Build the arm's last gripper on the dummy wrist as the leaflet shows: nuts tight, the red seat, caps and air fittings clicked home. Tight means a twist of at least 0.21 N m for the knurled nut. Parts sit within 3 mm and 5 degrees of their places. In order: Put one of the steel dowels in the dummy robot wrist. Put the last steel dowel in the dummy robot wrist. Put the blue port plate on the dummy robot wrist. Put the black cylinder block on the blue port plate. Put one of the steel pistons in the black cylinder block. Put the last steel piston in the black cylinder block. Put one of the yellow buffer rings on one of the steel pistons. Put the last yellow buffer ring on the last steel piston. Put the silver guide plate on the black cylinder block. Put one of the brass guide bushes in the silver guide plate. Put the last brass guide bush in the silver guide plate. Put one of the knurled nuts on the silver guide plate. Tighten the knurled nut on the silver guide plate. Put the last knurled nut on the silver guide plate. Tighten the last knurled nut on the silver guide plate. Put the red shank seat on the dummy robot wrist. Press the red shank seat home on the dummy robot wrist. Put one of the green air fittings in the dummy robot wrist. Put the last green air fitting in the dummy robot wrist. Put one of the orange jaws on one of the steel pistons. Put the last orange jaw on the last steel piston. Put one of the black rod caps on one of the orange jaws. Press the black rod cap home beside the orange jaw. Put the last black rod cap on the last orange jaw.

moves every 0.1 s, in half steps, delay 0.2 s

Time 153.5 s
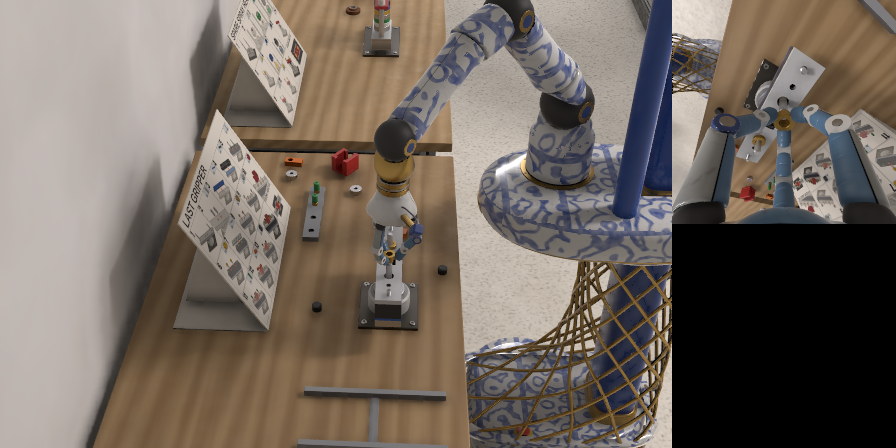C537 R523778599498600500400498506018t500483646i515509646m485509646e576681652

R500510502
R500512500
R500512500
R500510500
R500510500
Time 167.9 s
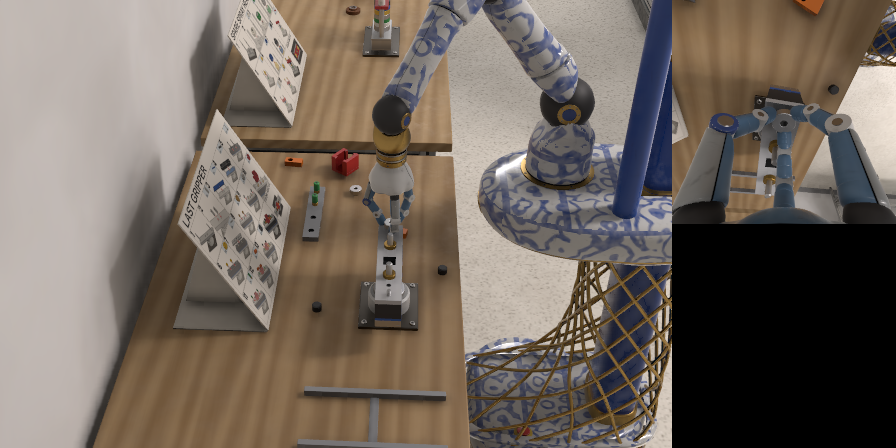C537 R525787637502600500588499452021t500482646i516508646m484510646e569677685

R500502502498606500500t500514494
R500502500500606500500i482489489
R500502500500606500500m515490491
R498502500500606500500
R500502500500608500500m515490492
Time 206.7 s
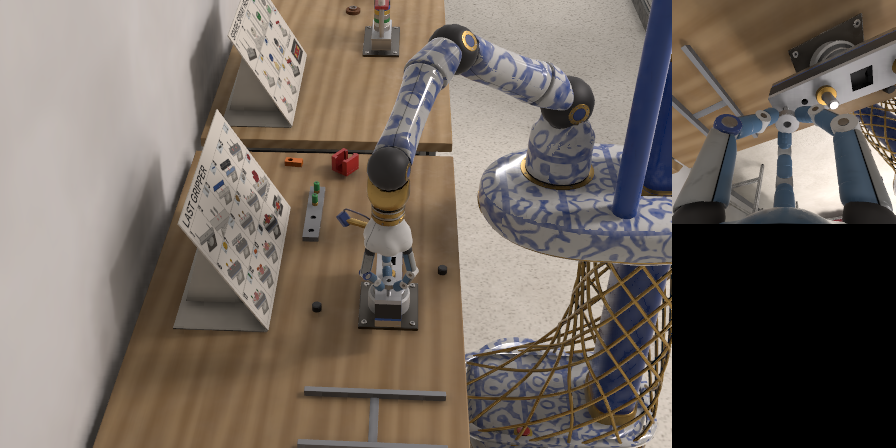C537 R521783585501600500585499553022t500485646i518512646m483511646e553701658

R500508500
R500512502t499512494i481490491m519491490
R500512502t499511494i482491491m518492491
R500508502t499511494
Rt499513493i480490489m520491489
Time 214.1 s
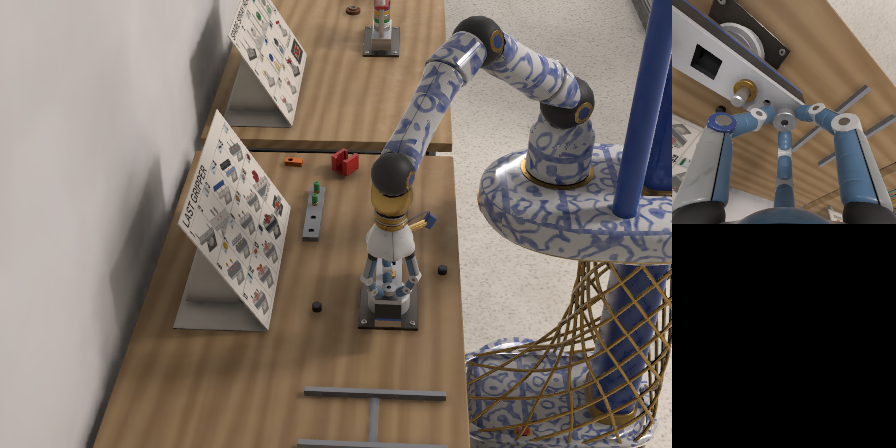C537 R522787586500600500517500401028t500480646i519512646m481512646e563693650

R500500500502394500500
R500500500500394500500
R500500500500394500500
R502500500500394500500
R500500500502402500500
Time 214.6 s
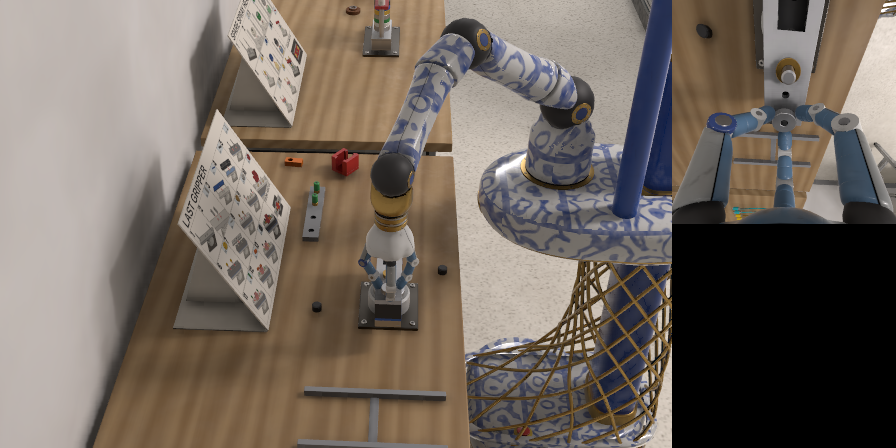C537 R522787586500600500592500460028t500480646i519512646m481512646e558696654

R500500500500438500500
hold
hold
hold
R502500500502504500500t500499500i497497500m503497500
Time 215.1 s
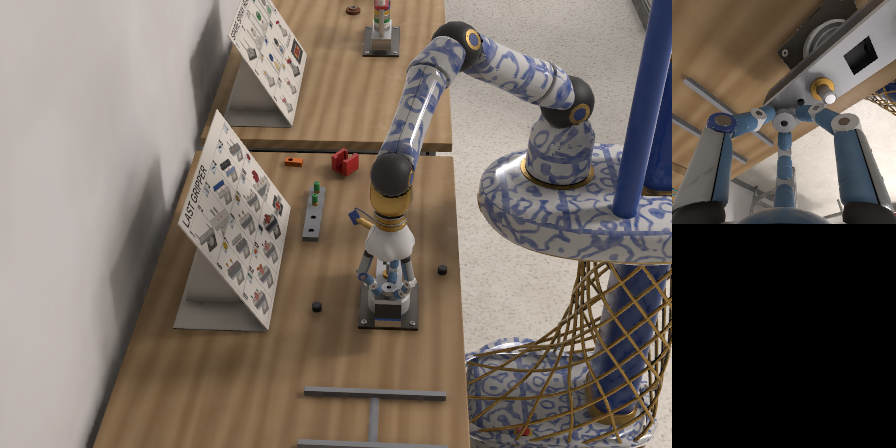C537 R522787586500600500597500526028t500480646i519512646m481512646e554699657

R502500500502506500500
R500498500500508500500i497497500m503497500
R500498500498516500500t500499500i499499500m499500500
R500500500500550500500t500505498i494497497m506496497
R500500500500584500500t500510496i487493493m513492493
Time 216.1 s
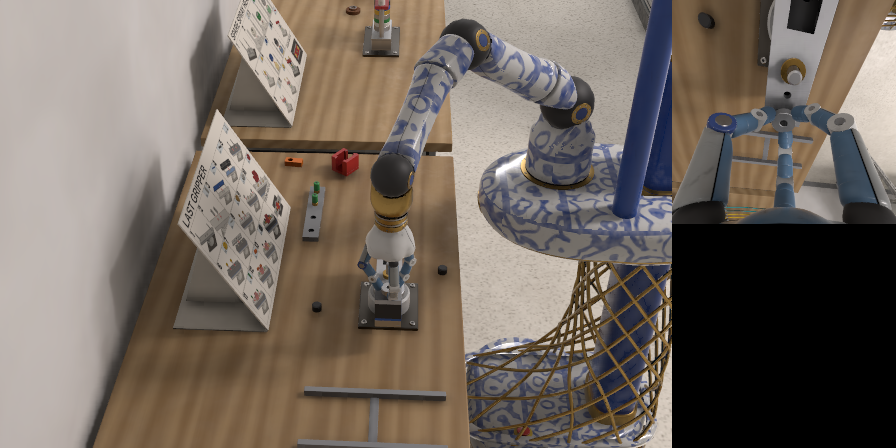C537 R522787586500600500588500452022t500481645i516508645m485511646e558696654

R500498502500604500500
R500498502500604500500
R500498502500604500500
R500498502500604500500
R500498502500604500500
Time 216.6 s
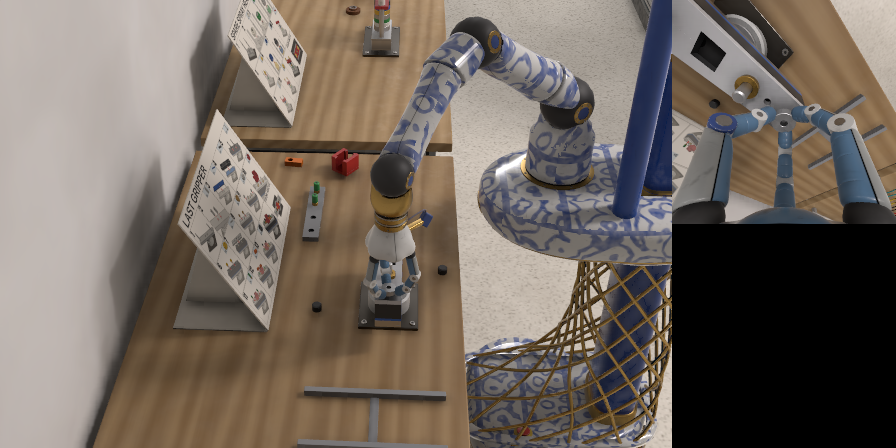C537 R522787586500600500519500402022t500481645i516509646m484511646e563693650

R500498502500604500500
R500498502500604502500
R500498502500606502500
R500498502498606500500
R500498502498604500500
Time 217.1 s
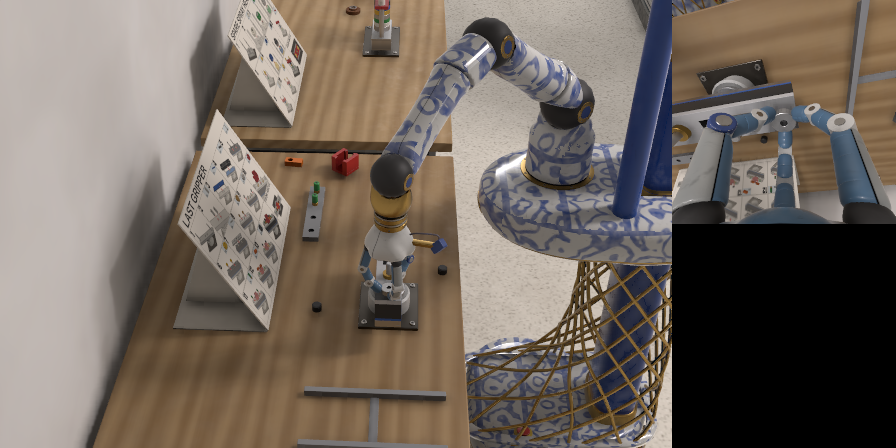C537 R522787586500600500423500436022t500481645i516509646m485511646e568692645

R501498502500604500500i483493491m514488491
R502498500500604500500
R502498500500604500500
R502496500500604502500
R502498500500604502500
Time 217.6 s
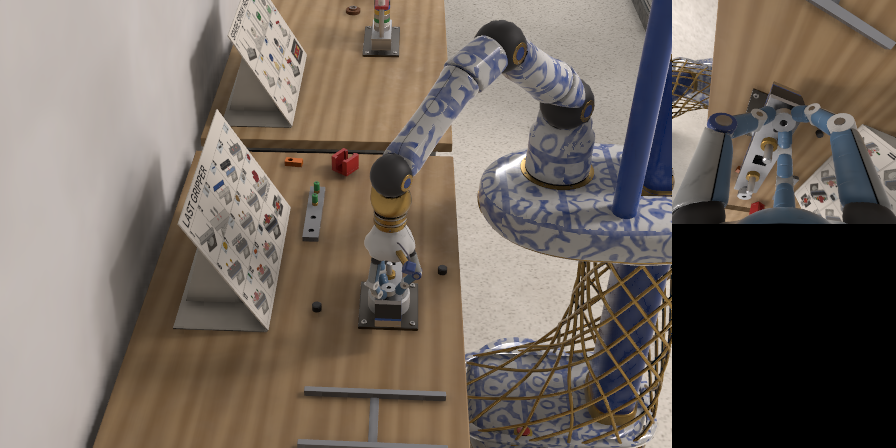C537 R522788586500600500404500527022t500481645i516509646m485510646e573691641

R502498500500604500500
R500498500500604500500
R500498500500604500500
R502496500500598502500
R500498500500562502500
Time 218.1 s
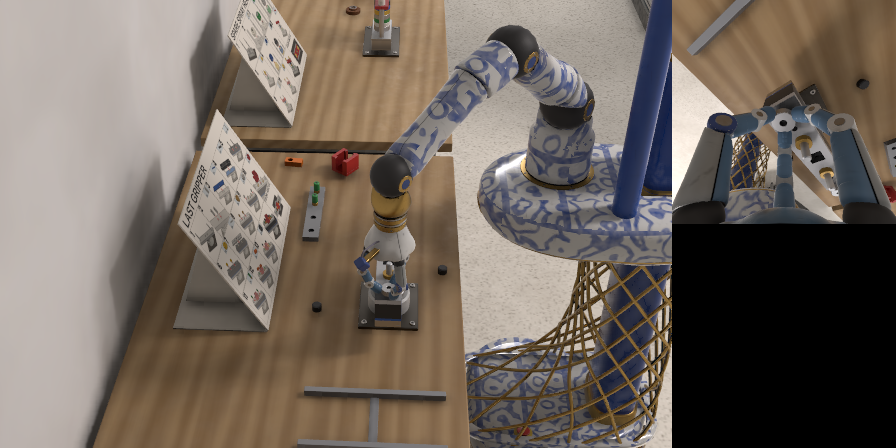C537 R522788586500600500468500595022t500481645i516509646m484510646e577692636

hold
hold
R500496500500500500500
Rt500509496i487495494m511491494
R500498500500504500500t500503499i495498498m504497498
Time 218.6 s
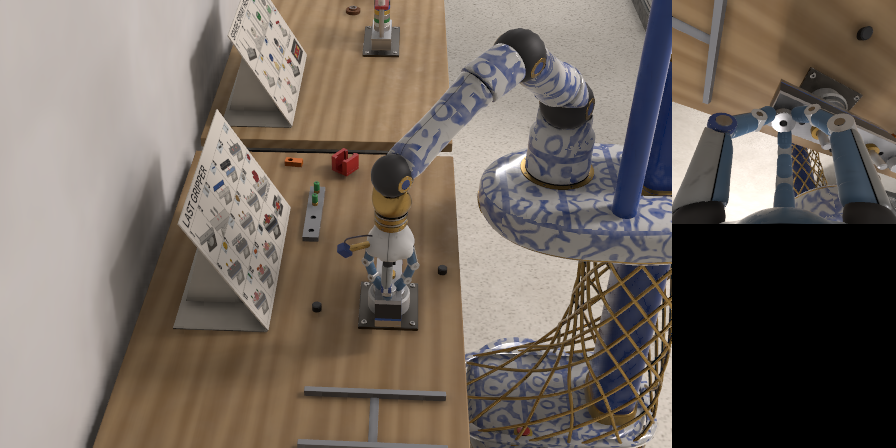C537 R522788586500600500514500599022t500481645i516509646m484510646e580692634

R500498500500498500500t500499500i501500500m499500500
R500498500500458500500t500499500i501500500m499500500
R500498500500416500500t500498500i501501500m499500500
R502498500500394500500
R501500502502390500500
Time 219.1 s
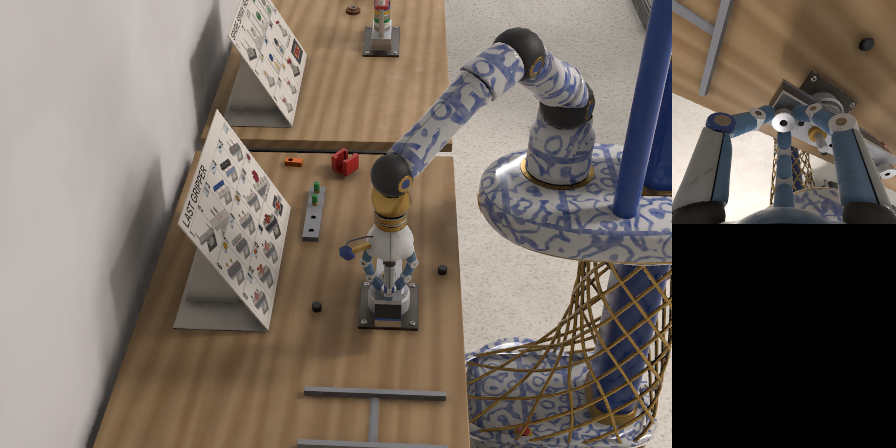C537 R522787586500600500494500600026t500479646i518510646m482511647e579692634

R500500502502390500500t500501499
R500500500500390500500i500499499
R500500500500388498500t500501500
R500500500500388498500
R500500500500390500500
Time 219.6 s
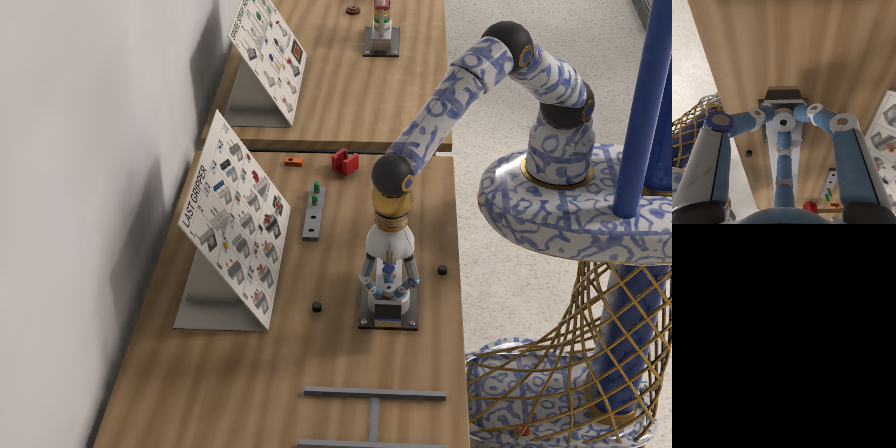C537 R522787586499600500417500556026t500479645i518511646m482511646e575691639

R500498500500390500500
R501498502502390500500
R500500502502390500500
R500500500500390500500
R500500500500390498500
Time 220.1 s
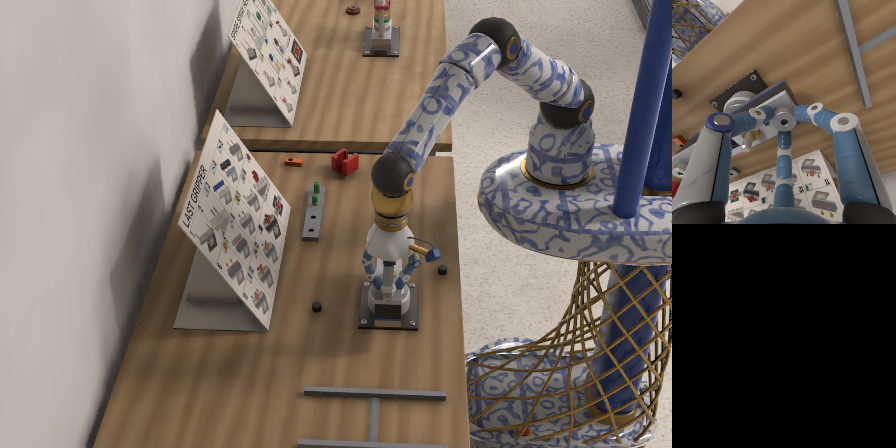C537 R522787586499600500414500449027t500479646i519511646m482511646e569691644

R500500500502390499500
R500500500502390500500
R500500500500390500500
R500500502500390500500
R500500502500390500500
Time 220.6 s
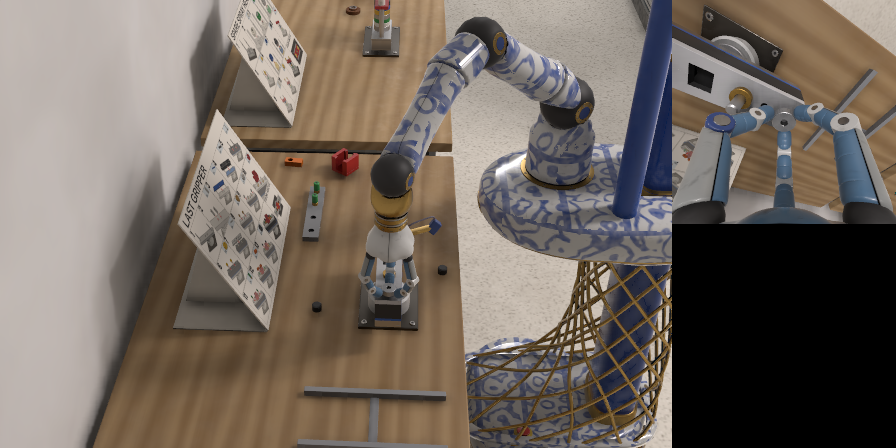C537 R522787586500600500499500400027t500479646i519511645m482511646e564693648

R502500500500390500500
R500500500502390500500
R500500500502390500500
R500500500500390500500e475518518
R500500502500390500500
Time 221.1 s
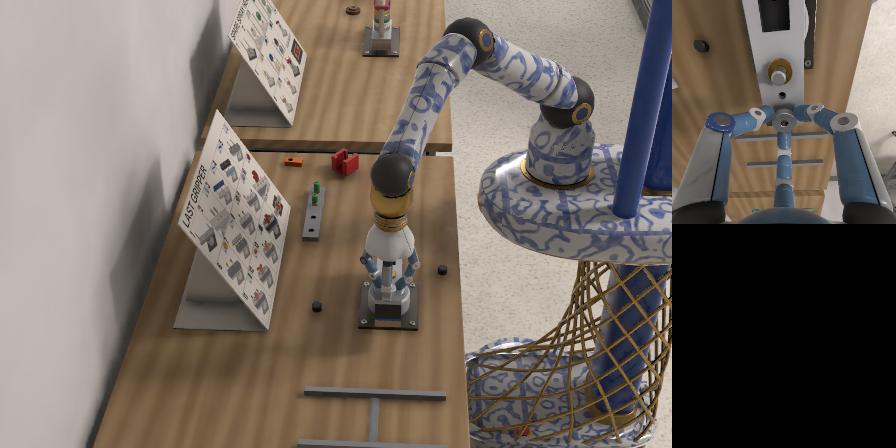C537 R522787586500600500579500438027t500479646i519510645m481511647e559695653

R500500502500390500500
R502500500502396500500
R502500500502434500500m501501499
R500500500500476500500m501500499
hold
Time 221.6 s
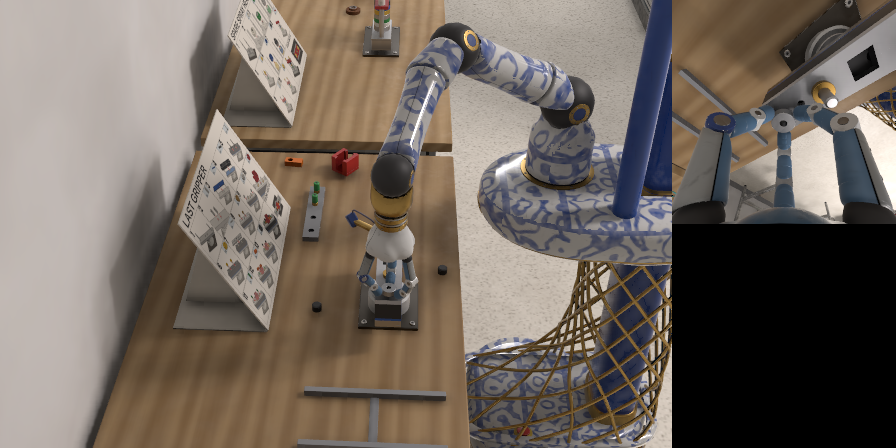C537 R522787586500600500592500540027t500479646i518510645m481511647e553700657

hold
R500500500500504500500t500501501i500500502m499500501
R500500500500508500500t500503501i498499501
R500498500500510500500t500504501i497499501
R500498500500518500500t500499500i495498500m499500500
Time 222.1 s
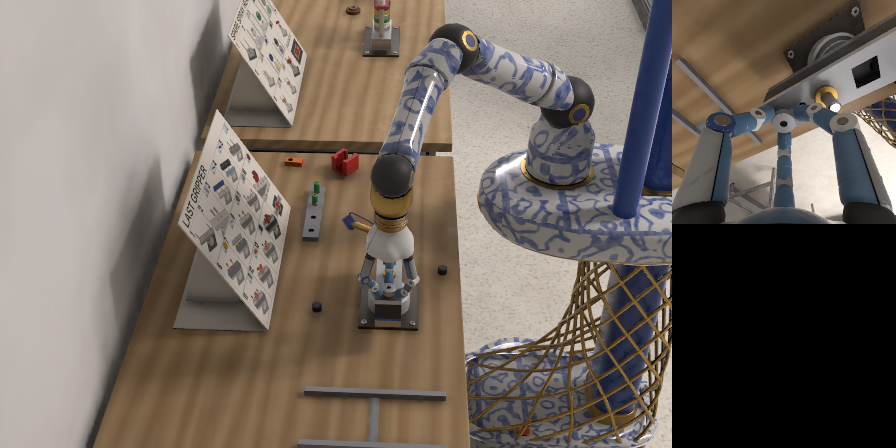C537 R522787586500600500591500542027t500479646i519510646m481512646e553700658

R502500500500550500500t500503499i497498499m503498499
R502500500498586500500t500508496i491495495m509494496
R500498498498604500500t500512495i487494493m514492494
R500498500500608500500t500513494i485493492m514491493
R500498500500608500500t500514494i483492491m515491492
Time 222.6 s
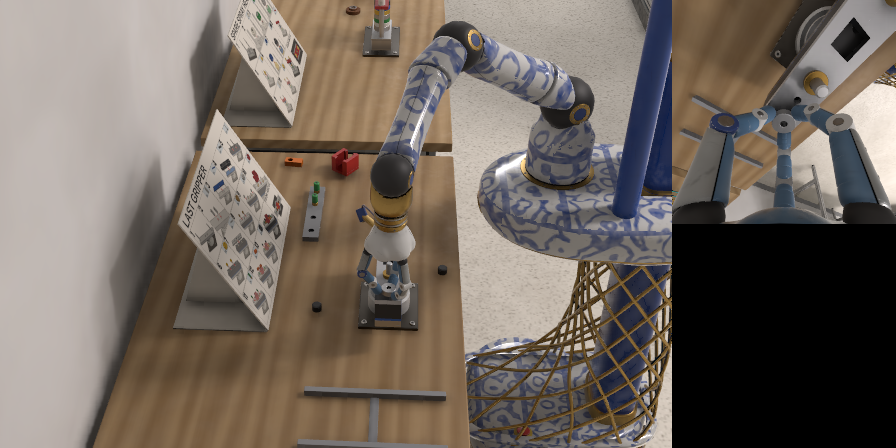C537 R522787586500600500600500496023t500481647i517508647m482511646e555698656

R500498500500608500500t500514493i482491490m515490491
R500498500500608500500
R500498500500608502500
R500498500498608501500m515489492
R500498500498608500500
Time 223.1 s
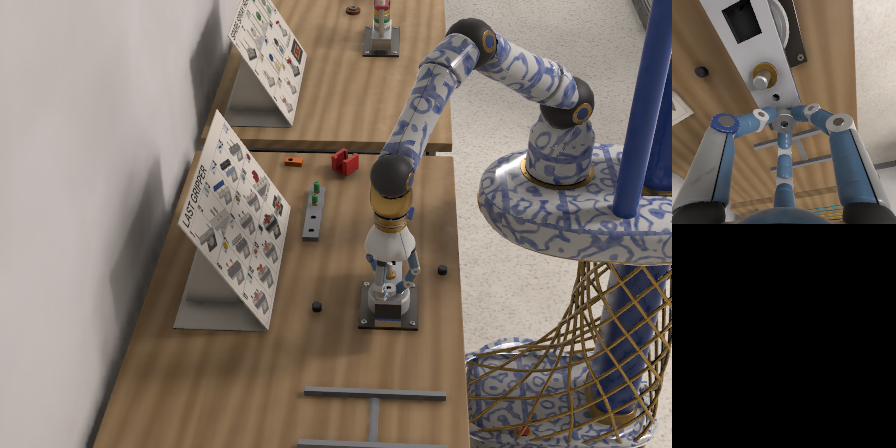C537 R522788586500600500559500419022t500482646i517508646m483511646e560695652

R500498500500608500500
R498498500500608500500
R498496500500608500500
R498496500498608500500
R498498501500608502500
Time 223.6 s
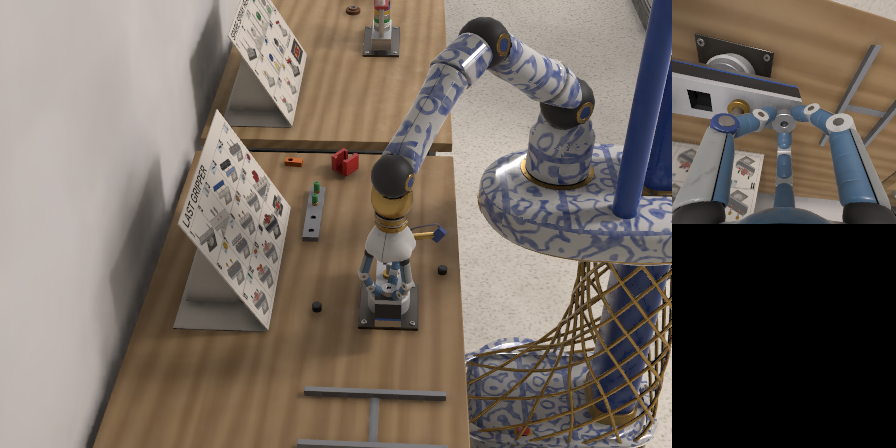C537 R523788586500600500455500411021t500482646i516508646m483510646e566692647

R500498502500608502500
R500498502500608500500
R500496502498608500500
R500498502500608500500
R500498502500608500500
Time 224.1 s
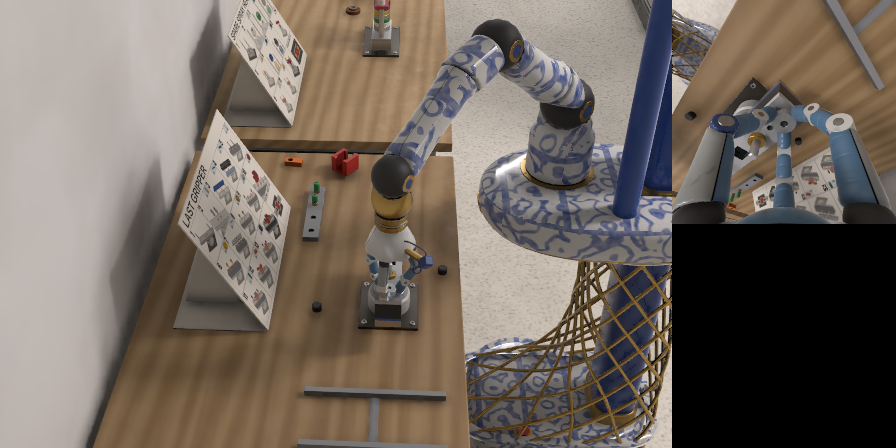C537 R522788586500600500400500490022t500482646i517508646m483510646e571691642

R500496502500608500500
R500496502500608502500
R500498502500608502500
R501496502500608500500
R501496502500608500500
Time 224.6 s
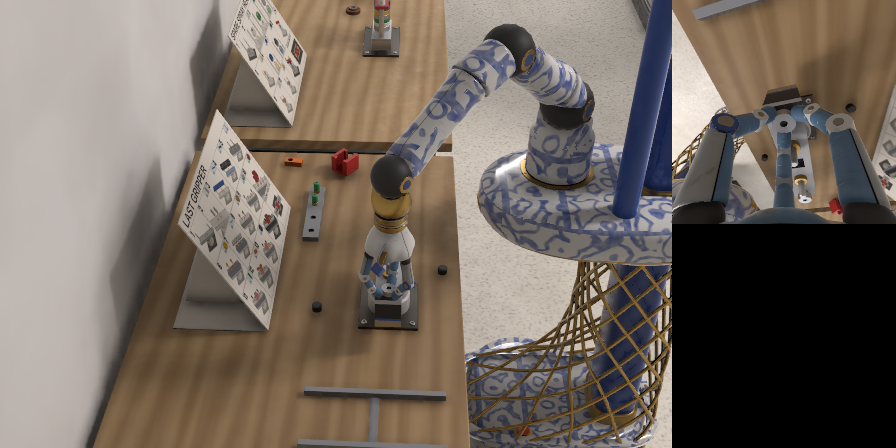C537 R522788586500600500438500579022t500481646i516508646m483510646e576691638

R501498502500600500500
R501496502500564502500i482492490m514489491
R501496502500524500500
hold
hold
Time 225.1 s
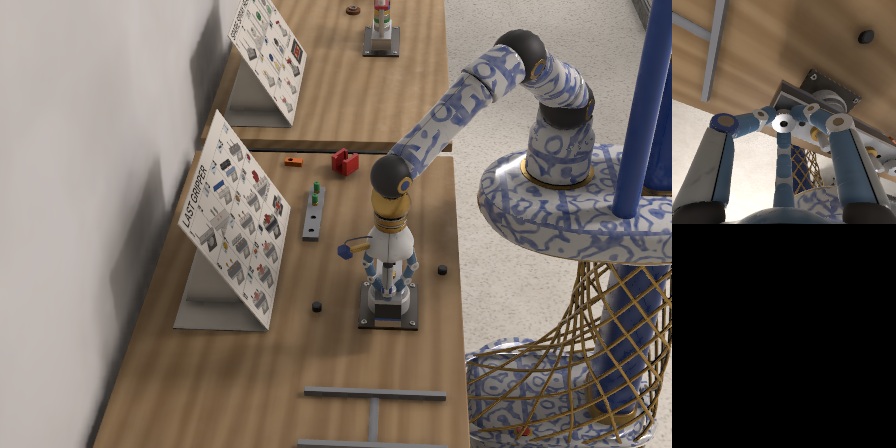C537 R522788586500600500512500599022t500481646i516508646m483510646e580692633

R502496500500502500500t500510496i487494493m511492494
R502496500500498500500t500504499i495498498m504497498
R502496500500458500500t500499500i501500500m499500500
R502498500500414500500t500499500i501501500m499501500
R502498500500394500500t500498500i501500500m499501500
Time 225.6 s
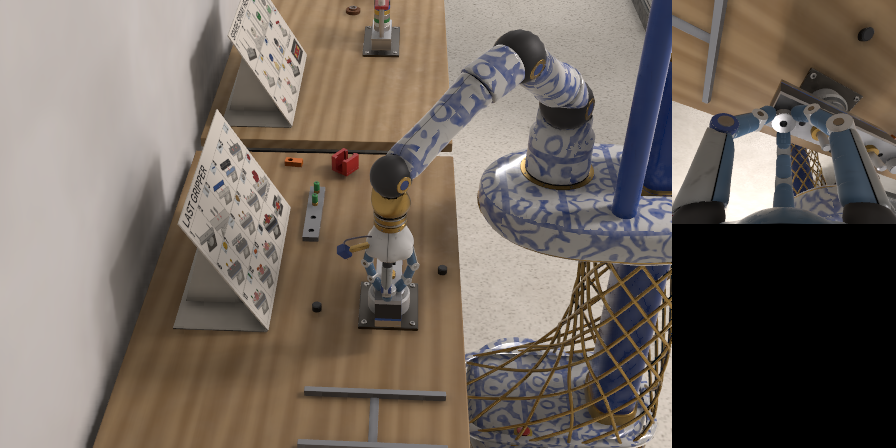C537 R522788586500600500509500600023t500480647i517509647m482509646e580692633

R500500502500390500500t500498500i502500500m498502500
R500500502500390500500t500498499i502500499
R500500500500390500500m499501500
R500500500500390500500
R500500500502390500500i501501500
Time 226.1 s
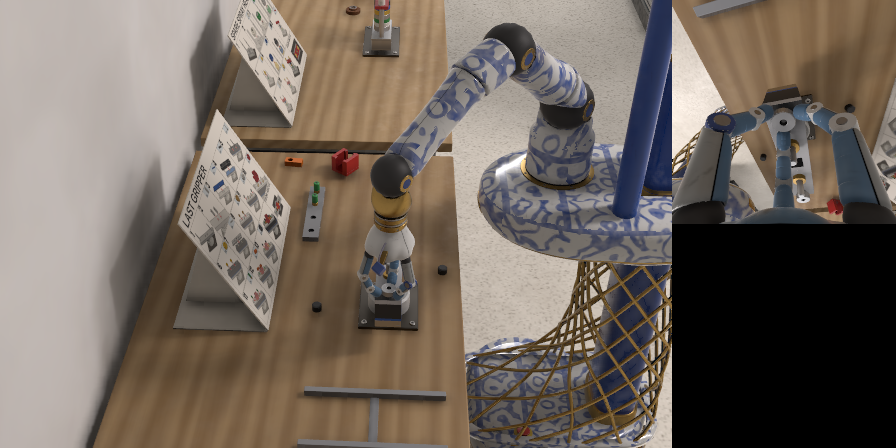C537 R522788586500600500423500563029t500477646i519510646m480511646e576691638

R502498500502390500500
R502498500500390500500
R500500502500390498500
R498500501500390498500i500501500
R500500500500390500500m500501500e474506522
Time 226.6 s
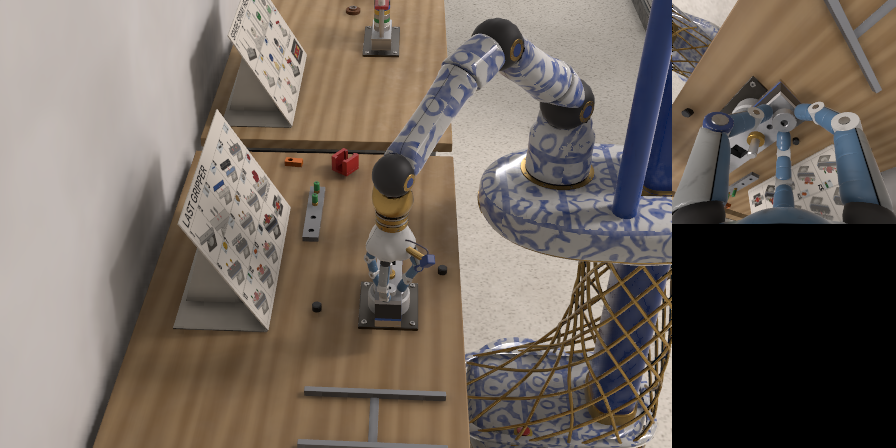C537 R522788586499600500406499467030t500477646i520511646m480511646e571691643

R500500500500390500500
R500500500502390500500
R500500500502390500500
R500500500500390500500
R500500502500390500500
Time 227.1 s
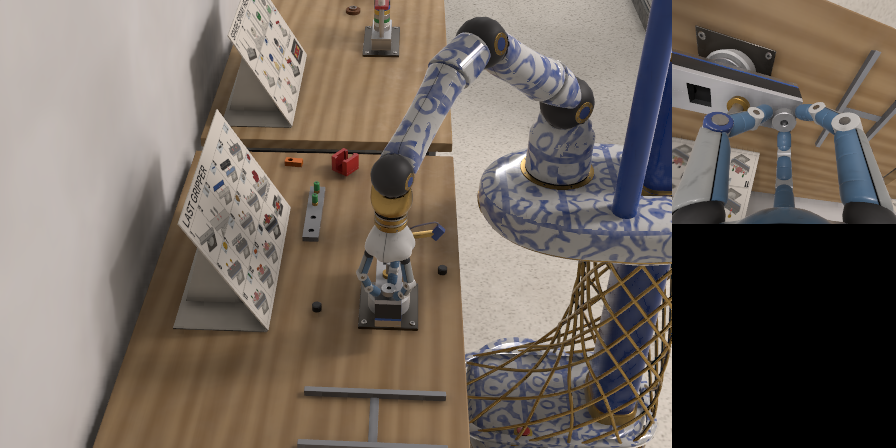C537 R522788586500600500479500402031t500477646i520512646m480512646e565693648

R500500502500390500500
R502500500502390500500
R502500500502390500500
R500500500502390500500
R500500500500392500500
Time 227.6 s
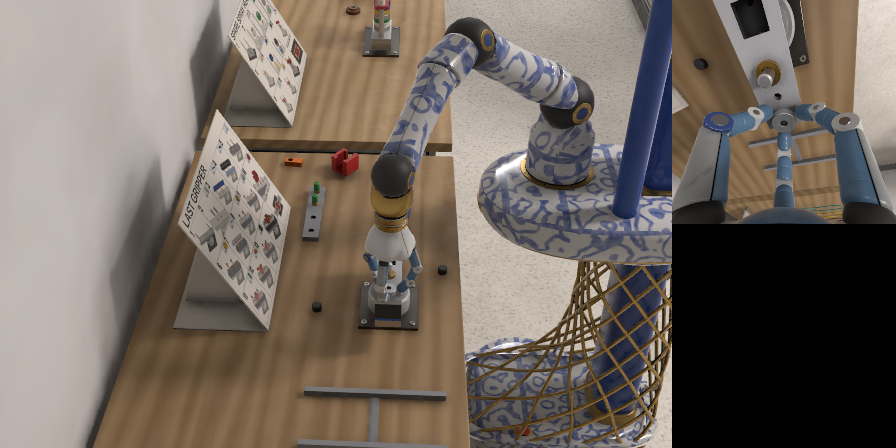C537 R522788586500600500573500431031t500477646i520512646m480512646e560695653

R500500500500392498500
R500500500500390498500
R500500500500398500500
R500500500500436500500
R500500500500476500500
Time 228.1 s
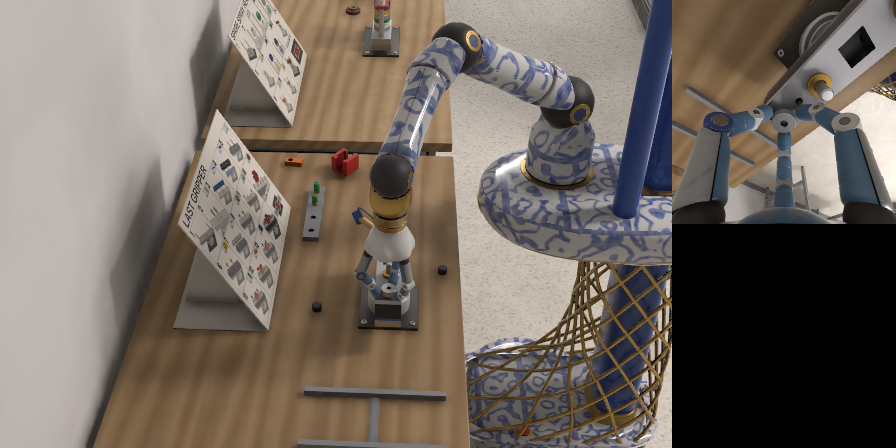C537 R522788586501600500597499525031t500477646i520512646m480512646e554699657

R500500500
hold
Rt500501500i499499500m502499500
Rt500504500i497498500m504497500
hold
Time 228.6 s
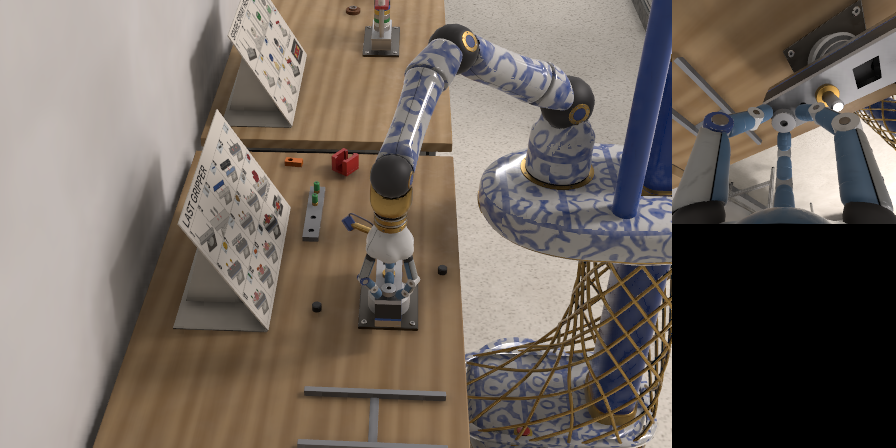C537 R522788586500600500590500543031t500477646i520512646m480512646e553700657

Rt500504500i497498500m504497500
Rt500499500i496498500m499500500
Rt500503498i495497498m506497497
Rt500513494i484491491m517490490
Rt500518491i480488487m523487486
R500498500500506500500t500516493m521487488
R500498502500542500500
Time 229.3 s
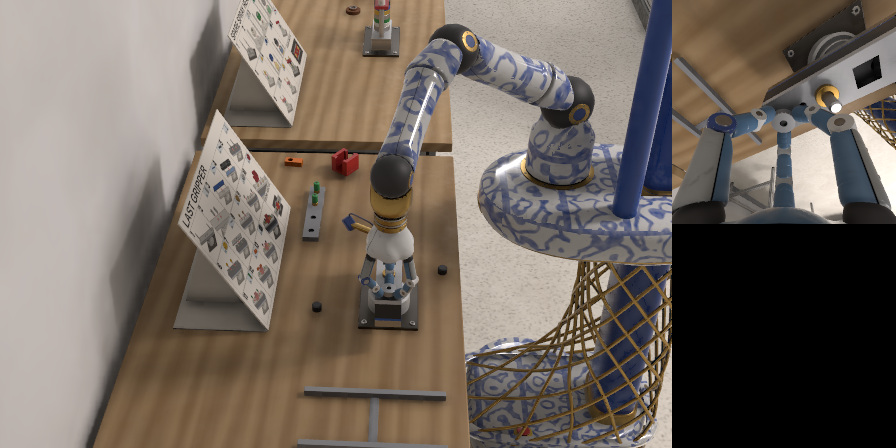C537 R522788586500600500590500543022t500481646i516509646m484510646e553700658

R500498502500580502500
R500498500500598502500t500517492i479489488m521486487
R500498500500600500500t500519490i477487485m524485484
R500498502498600500500t500521488i474486482m527484481
R500498502498602500500t500522488i473485481m528483480e513490491
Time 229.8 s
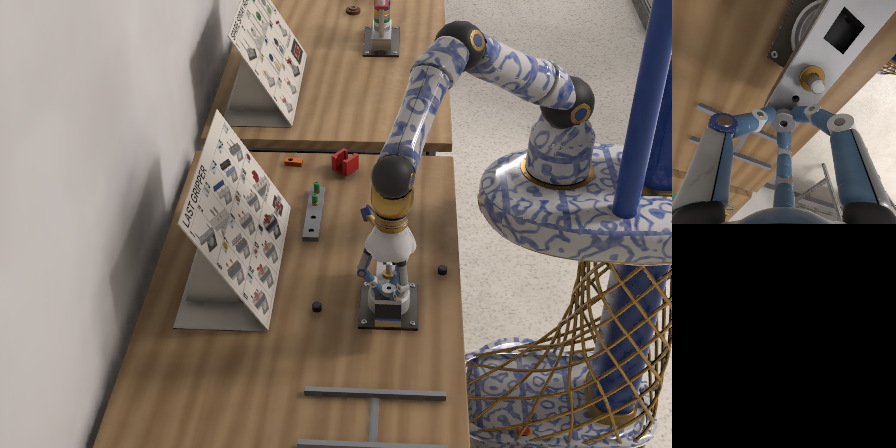C537 R522788586500600500599500487021t500481646i516509646m484509646e556698656

R500498500500602500500
R500498500500602500500
R500498500500600500500
R500498502500600500500
R500498502500602500500
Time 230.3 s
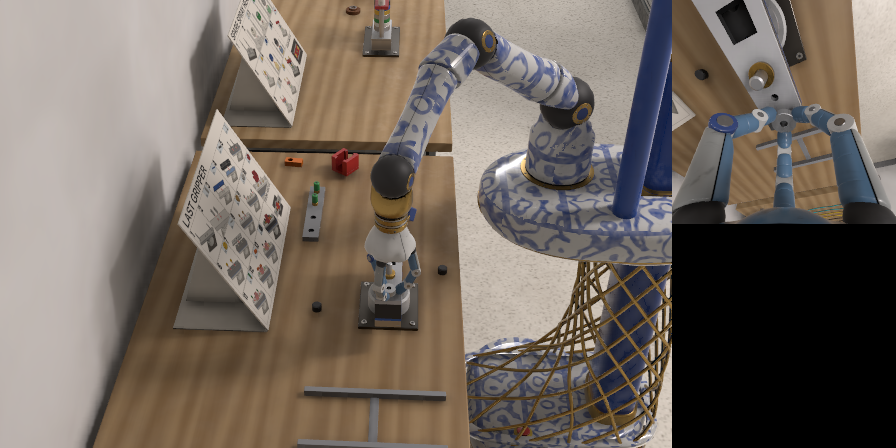C537 R522788586500600500548500412021t500482645i516509645m484510646e560695652

R500498500500602500500
R500498502498602500500
R500498502498600500500
R500498502500600500500
R500496500500600500500
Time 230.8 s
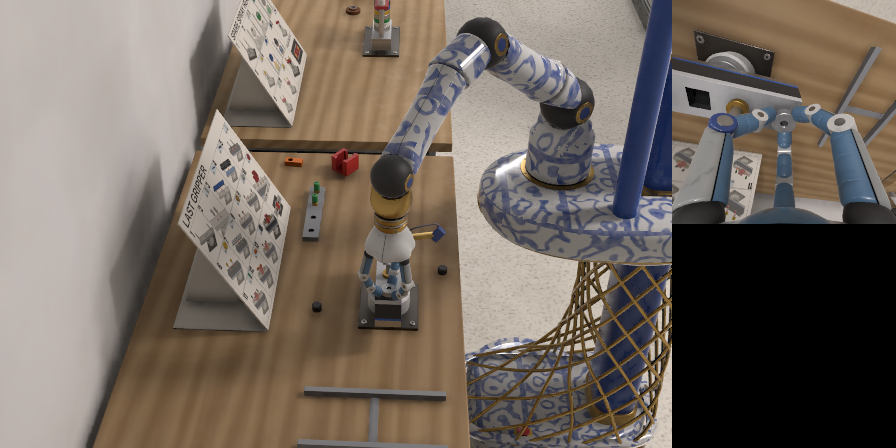C537 R522788586500600500466500406021t500482645i516509645m485510646e565693648

R500496500500602500500
R500498502500602502500
R500498502500602502500
R500496502500600500500
R500496500498600500500
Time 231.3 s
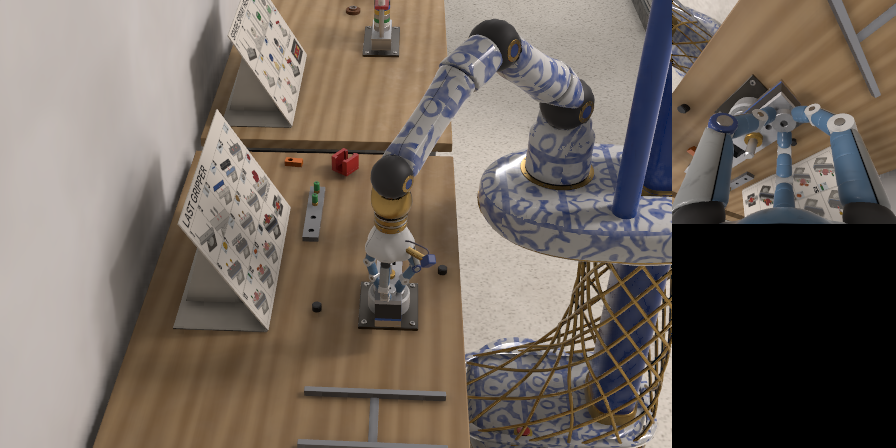C537 R522788586500600500402500481021t500482645i516509645m485510646e570692643

R500496500500598500500i472485481m527482480
R500496500500580500500
R500496502500562502500
R500496502500552502500
R500496500500550500500t500520490i475487484m525484483
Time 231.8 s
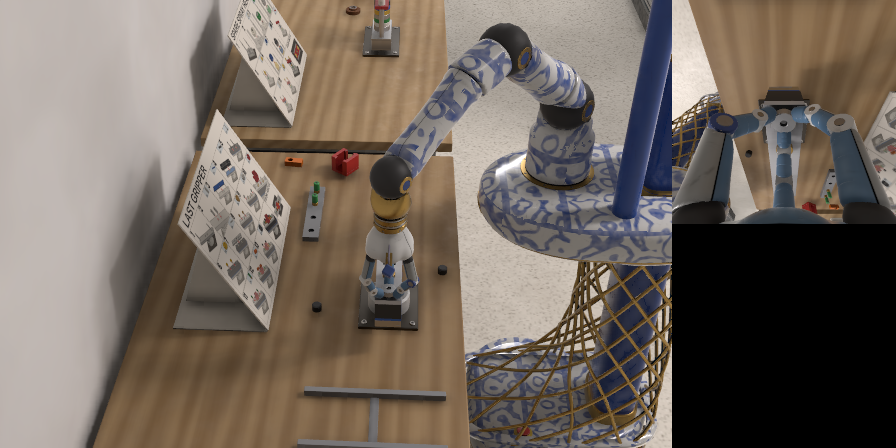C537 R522788586500600500420500560021t500481645i516509645m484509646e574692639

R500496500500550500500t500515493i481490489m519487488
R500496502500552500500
R502496500500552500500
R500498500500550502500
R500498500500550502500
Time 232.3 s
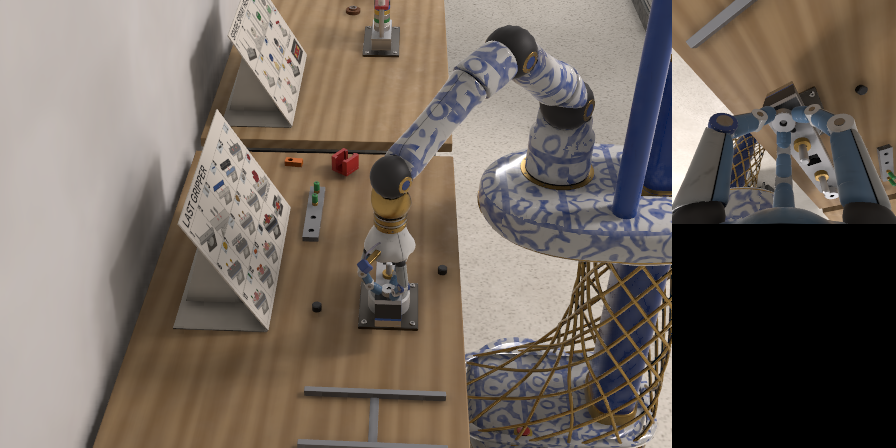C537 R522788586501600500457500590021t500481646i516509646m484509646e576692637

R500496500500550500500
R500496500500550500500
R500496500500548500500t500517491i479489487m520485486
R500496500500530500500t500519490i476488485m523483484
Rt500521488i473487481m525482481
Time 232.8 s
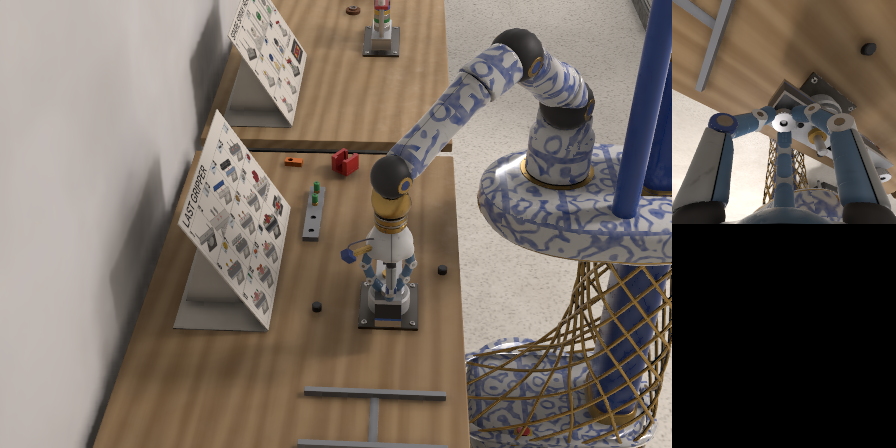C537 R522788586500600500502500600021t500481646i517508646m484510646e579692634

R500496500500502502500t500522488i471487481m526481480
hold
Rm526480480
Rt500517491i478489486m520485486
R500496502500504500500t500506497i492496496m507494496
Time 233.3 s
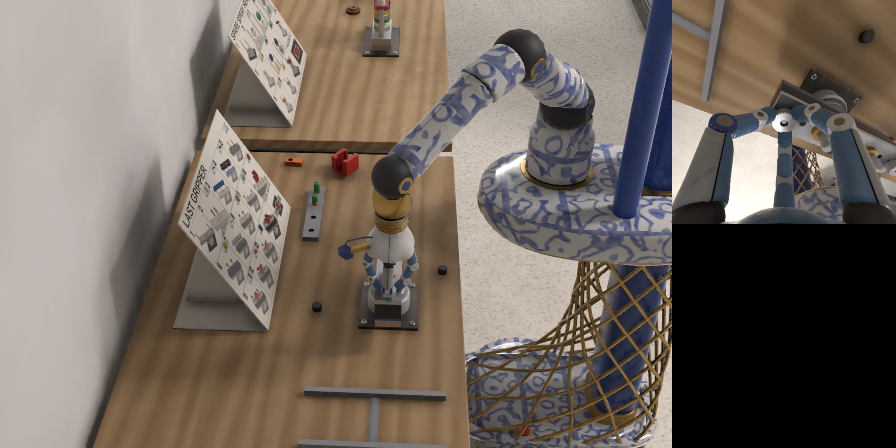C537 R522788586500600500511500599021t500481645i516508646m485510646e580692634

R500496502500500500500t500499500i501500500m499500500
R500496500500462500500t500499500i501501500m499501500
R500498500500420500500t500499500i501501500m499501500
R500500502500400500500t500499500i501501500m499501500
R500500502502396500500
R500500502502396500500t500499499m500500499
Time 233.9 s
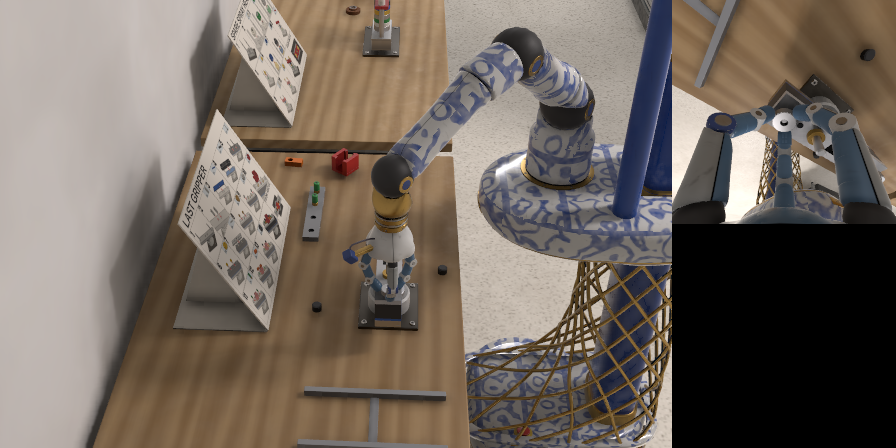C537 R522788586500600500483500599026t500479646i518510646m482511647e578692635

R502500500500396498500
R502500500500394498500
R500500500500394500500t500501500
R500500500500396500500i501500500m499501501
R500498500500404500500
